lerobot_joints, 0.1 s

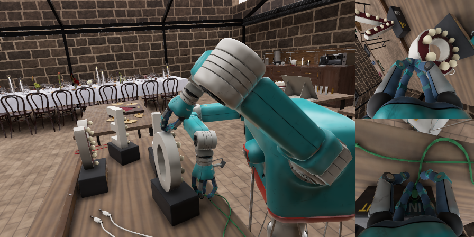R joints 91 20 -77 109 81 -85 30, 326 37 41, 9 6 -99, 21 97 8, 20, tips 0 -23 123, 24 0 123, 0 10 124, -9 0 125. L joints 133 53 -88 117 -89 71 -51, 438 52 315, 63 -15 -76, -68 -57 -46, 0, tips 0 4 124, 6 0 124, 0 -6 124, -5 0 122. Torso joints 350. Base. Camera 305 766 546, 12 -96 -27, -99 -10 -8
{"right_j1.pos": 91.3, "right_j2.pos": 19.5, "right_j3.pos": -77.3, "right_j4.pos": 109.4, "right_j5.pos": 80.8, "right_j6.pos": -84.8, "right_j7.pos": 30.5, "right_grip.pos": 16, "right_thumb_x.pos": 0.0, "right_thumb_y.pos": -23.2, "right_thumb_z.pos": 123.1, "right_index_x.pos": 24.1, "right_index_y.pos": 0.0, "right_index_z.pos": 122.8, "right_middle_x.pos": 0.0, "right_middle_y.pos": 10.3, "right_middle_z.pos": 124.4, "right_ring_x.pos": -9.2, "right_ring_y.pos": 0.0, "right_ring_z.pos": 125.0, "left_j1.pos": 133.0, "left_j2.pos": 52.8, "left_j3.pos": -87.6, "left_j4.pos": 117.0, "left_j5.pos": -89.2, "left_j6.pos": 71.1, "left_j7.pos": -51.4, "left_grip.pos": 0, "left_thumb_x.pos": 0.0, "left_thumb_y.pos": 4.5, "left_thumb_z.pos": 123.6, "left_index_x.pos": 6.4, "left_index_y.pos": 0.0, "left_index_z.pos": 123.9, "left_middle_x.pos": 0.0, "left_middle_y.pos": -6.0, "left_middle_z.pos": 123.8, "left_ring_x.pos": -5.1, "left_ring_y.pos": 0.0, "left_ring_z.pos": 122.2, "t1.pos": 349.9, "forward.pos": 0.0, "left.pos": 0.0, "turn_left.pos": 0.0}

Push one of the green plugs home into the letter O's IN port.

{"right_j1.pos": 91.6, "right_j2.pos": 19.0, "right_j3.pos": -77.0, "right_j4.pos": 108.0, "right_j5.pos": 80.7, "right_j6.pos": -84.6, "right_j7.pos": 29.8, "right_grip.pos": 17, "right_thumb_x.pos": 0.0, "right_thumb_y.pos": -23.4, "right_thumb_z.pos": 122.8, "right_index_x.pos": 23.7, "right_index_y.pos": 0.0, "right_index_z.pos": 122.6, "right_middle_x.pos": 0.0, "right_middle_y.pos": 11.1, "right_middle_z.pos": 124.7, "right_ring_x.pos": -13.3, "right_ring_y.pos": 0.0, "right_ring_z.pos": 125.7, "left_j1.pos": 132.3, "left_j2.pos": 52.5, "left_j3.pos": -88.1, "left_j4.pos": 117.2, "left_j5.pos": -89.3, "left_j6.pos": 70.8, "left_j7.pos": -51.4, "left_grip.pos": 0, "left_thumb_x.pos": 0.0, "left_thumb_y.pos": -14.7, "left_thumb_z.pos": 111.2, "left_index_x.pos": -19.4, "left_index_y.pos": 0.0, "left_index_z.pos": 104.9, "left_middle_x.pos": 0.0, "left_middle_y.pos": 19.8, "left_middle_z.pos": 104.9, "left_ring_x.pos": 19.3, "left_ring_y.pos": 0.0, "left_ring_z.pos": 105.1, "t1.pos": 349.5, "forward.pos": 0.0, "left.pos": 0.0, "turn_left.pos": 0.0}
